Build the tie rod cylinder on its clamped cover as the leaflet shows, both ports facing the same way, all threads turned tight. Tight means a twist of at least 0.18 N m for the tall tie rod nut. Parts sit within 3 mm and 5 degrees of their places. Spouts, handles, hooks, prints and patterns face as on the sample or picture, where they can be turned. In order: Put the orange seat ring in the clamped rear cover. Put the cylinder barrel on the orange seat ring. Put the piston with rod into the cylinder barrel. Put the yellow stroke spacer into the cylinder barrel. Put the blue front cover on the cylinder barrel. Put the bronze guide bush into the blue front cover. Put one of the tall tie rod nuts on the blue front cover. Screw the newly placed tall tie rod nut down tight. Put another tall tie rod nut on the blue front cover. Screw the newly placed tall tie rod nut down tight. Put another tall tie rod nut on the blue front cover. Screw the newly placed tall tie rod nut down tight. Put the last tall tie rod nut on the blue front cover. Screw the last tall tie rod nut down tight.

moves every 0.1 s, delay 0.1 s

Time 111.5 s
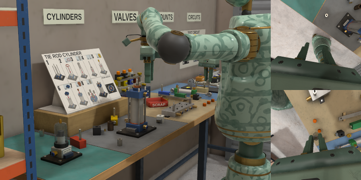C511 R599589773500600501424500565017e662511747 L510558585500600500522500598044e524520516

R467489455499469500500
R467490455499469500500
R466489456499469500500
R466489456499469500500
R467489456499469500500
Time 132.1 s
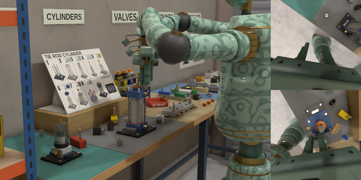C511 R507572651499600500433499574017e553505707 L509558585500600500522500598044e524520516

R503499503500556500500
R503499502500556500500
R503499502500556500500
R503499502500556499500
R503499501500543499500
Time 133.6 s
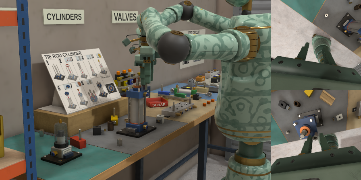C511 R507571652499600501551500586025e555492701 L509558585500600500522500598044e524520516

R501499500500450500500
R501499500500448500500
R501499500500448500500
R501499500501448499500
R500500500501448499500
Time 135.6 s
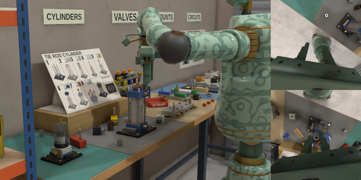C511 R507571652499600501509501400025e552528708 L509558585500600500522500598044e524520516

R500500500500469500500
R501500500500488500500
hold
R501499500500500500482
hold
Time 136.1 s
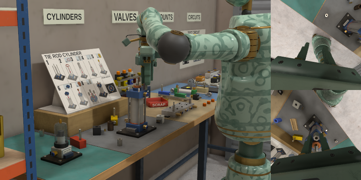C511 R507572652499600501545501411025e552532707 L509558585500600500522500598044e524520516

hold
hold
R500499500500504500500
R500500500500521501500
R500500500500541501500
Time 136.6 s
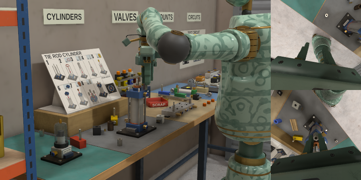C511 R508572652499600500541501409017e552532707 L510558585500600500522500598044e524520516

R500500501500551500500
R499500501500553500500
R499500502500553500500
R499500502500553500500
R500499502500553501500
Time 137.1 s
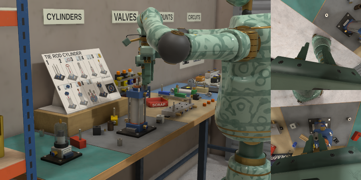C511 R508572651499600500453500412017e552524709 L510558585500600500522500598044e524520516

R500499503501553501500
R500499503501553500500
R500499503500553500500
R500499503500553500500
R501499503501553500500
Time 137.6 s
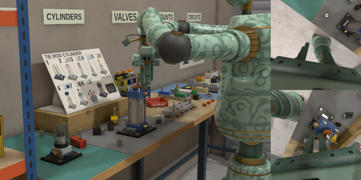C511 R507572651499600500401499487017e552514709 L509558585500600500522500598044e524520516

R501499504501553500500
R502499504501553500500
R502499504500553500500
R502499503500553500500
R503499503501553500500
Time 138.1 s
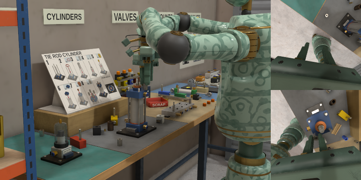C511 R507572651498600500432499573017e553505707 L509558585500600500522500598044e524520516

R503499503501553500500
R503499503500553499500
R503499502500553499500
R503499502500552500500
R503499501500549500500
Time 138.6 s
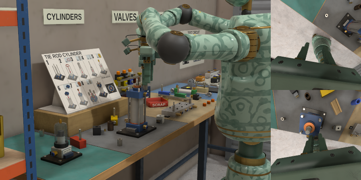C511 R507572652498600500521500598017e554496703 L509558585500600500522500598044e524520516

R503499501500532500500
hold
hold
hold
R503499501500500499510
R503499501500500499508
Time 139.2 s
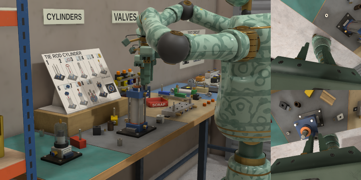C511 R507572652498600501555500583017e555491700 L509558585501600500522500598044e524520516

hold
hold
R500500499500488500500
R500499499500468500500
R501498500501453500500
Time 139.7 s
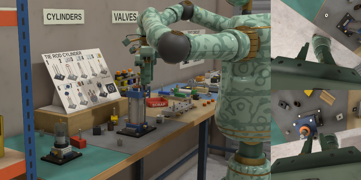C511 R507572652499600500550500586025e555492701 L509558585500600500522500598044e524520516

R501498500501448500500
R501499500500448500500
R501500500500448499500
R501500500501448500500
R500500500501448500500
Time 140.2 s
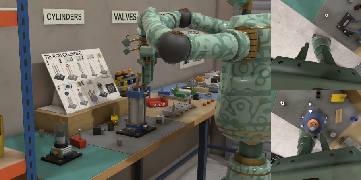C511 R507571652499600500463499593025e554501706 L509558585500600500522500598044e524520516

R500499500500448500500
R500499500500448499500
R501500500501448500500
R501500500501447500500
R501500500500448500500
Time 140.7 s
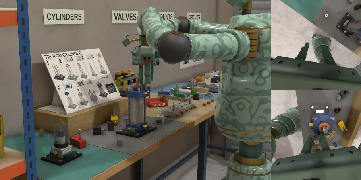C511 R507571652499600501403499524025e552511709 L509558585500600500522500598044e524520516

R501500500500448499500
R500500500501448500500
R500499499501448500500
R501500499500447500500
R501501500500447500500
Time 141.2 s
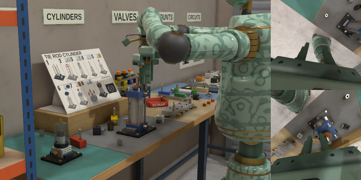C511 R507571652499600501424500435025e552520709 L509558585500600500522500598044e524520516

R501501500500448500500
R500501500501448500500
R500501500501448500500
R501500500500448500500
R501500500500459499500
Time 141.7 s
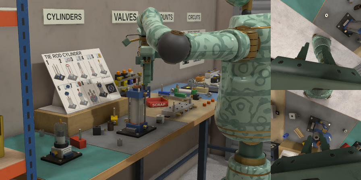C511 R507571652499600501509501400025e552529708 L509558585500600500522500598044e524520516

R501500500500479500500
hold
hold
R500499500500500500482
hold
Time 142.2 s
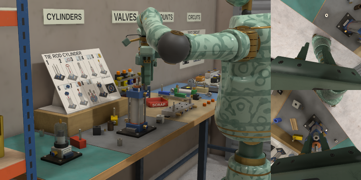C511 R507572652498600500545501411025e552533707 L509558585500600500522500598044e524520516

hold
hold
R500499500500512500500
R500499500500532500500
R500499501500547500500
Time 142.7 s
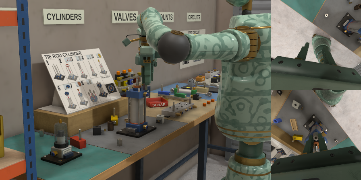C511 R507572652499600500540501408017e552532707 L510558585500600500522500598044e524520516

R500499501500552500500
R500499501500553500500
R500499502500553500500
R500499502500553500500e501485503
R500499502500553500500
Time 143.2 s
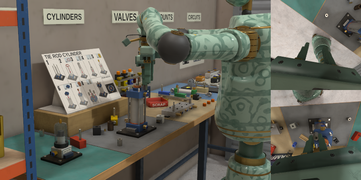C511 R507572651499600500453500412017e552523709 L509558585500600500522500598044e524520516

R500499502501553501500
R500499503501553501500
R500499503500553500500
R501499503500553500500
R501499503500553500500
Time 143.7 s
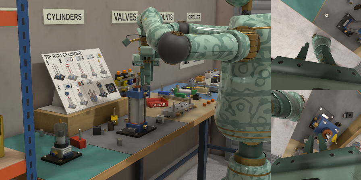C511 R507572651499600500401499487017e552514709 L509558585500600500522500598044e524520516

R501499503501553500500
R502499503501553500500
R502499503501553500500
R502499503500553500500
R503499503500553500500
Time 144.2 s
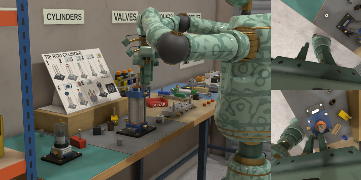C511 R507572651499600500432499573017e553505707 L509558585501600500522500598044e524520516

R503499503500552500500
R503499502500553499500
R503499502500553499500
R503499502500553500500
R503499501500541500500
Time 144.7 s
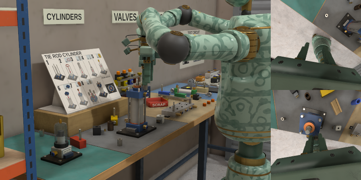C511 R507572652498600500521500598017e554496703 L509558585500600500522500598044e524520516

R503499501500521500500
hold
hold
R503499501500500499510
R503499501500500499508
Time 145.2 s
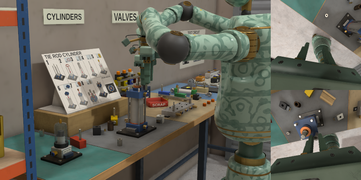C511 R507572652498600501555501583017e555492701 L509558585501600500522500598044e524520516

hold
hold
R500500499500496500500
R500499499500479500500
R500498500500460500500
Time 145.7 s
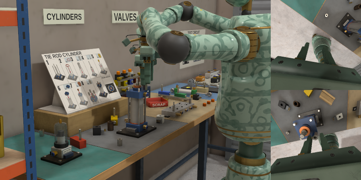C511 R507572652499600501554500584025e555492701 L509558585500600500522500598044e524520516

R501498501501450500500e497514508
R501499501501447500500
R501499499500447500500
R501500500500448499500
R500500501500448500500
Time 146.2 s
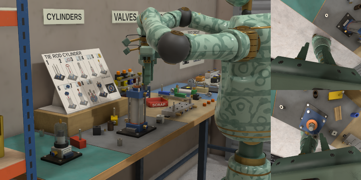C511 R507571652499600501472499596025e554500706 L509558585500600500522500598044e524520516

R500500500501448500500
R501499499501448500500
R501499499501448500500
R501500500500448499500
R500500500500448499500
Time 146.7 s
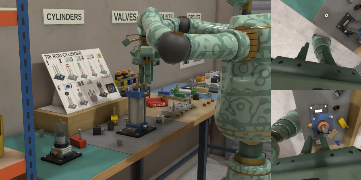C511 R507571652499600501406498533025e553510708 L509558585500600500522500598044e524520516

R500500500500447500500
R501500500500448500500
R501500500501448500500
R500500500501447500500
R500500500500447500500
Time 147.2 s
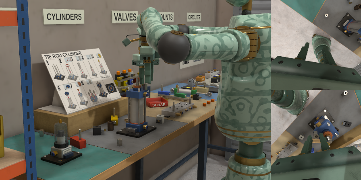C511 R507571652499600501418500443025e552519709 L509558585500600500522500598044e524520516

R501501500500448500500
R501501500500448500500
R501501499501448500500
R501501499501448500500
R500500500500451500500
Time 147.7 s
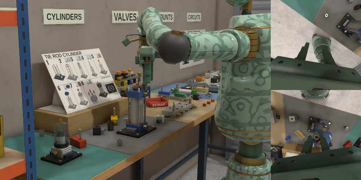C511 R507571652499600501499501400025e552529708 L509558585500600500522500598044e524520516

R500500500500468500500
hold
hold
R501500500500500500482
hold
